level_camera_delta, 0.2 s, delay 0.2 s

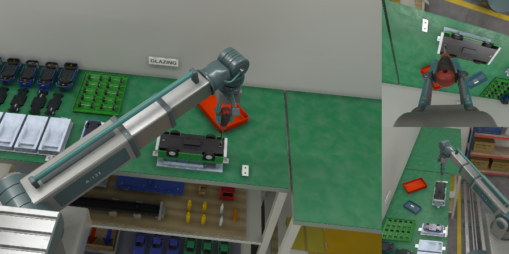R 168 1107 1042, 0 100 0, -98 0 -19, 28. Base. Camera 1337, 4 74 67, 100 -5 0

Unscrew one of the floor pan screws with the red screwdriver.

R502502501500373500495
